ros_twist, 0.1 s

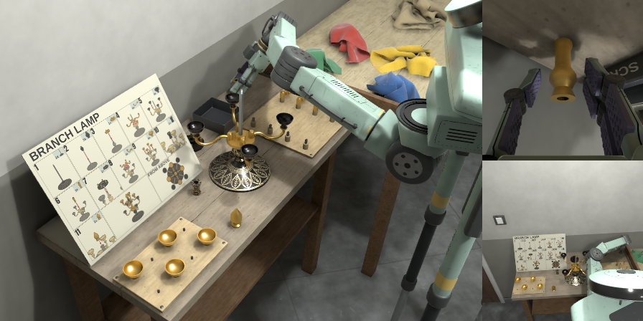R 759 -447 45, 53 23 -82, -40 92 0, 50. Base. Camera 404 1016 981, 17 -75 -64, -97 -24 2

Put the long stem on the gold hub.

twist: {linear: {x: 0.000, y: 0.000, z: 0.000}, angular: {x: -0.02, y: 0.09, z: 0.00}}
gripper: {position: 0.016}
cmd_vel: {linear: {x: 0.000, y: 0.000}, angular: {z: 0.00}}
